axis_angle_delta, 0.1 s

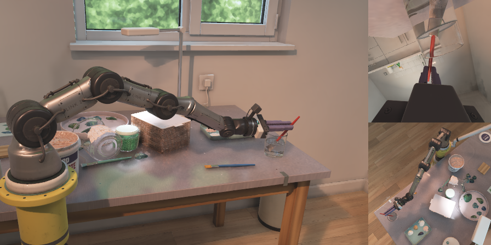R 710 -437 134, 67 -74 -3, 68 59 45, 8. Camera -459 -617 541, 83 43 -34, 47 -88 4

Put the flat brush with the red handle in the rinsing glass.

position: 0.0 0.0 0.0; gripper: 0.0
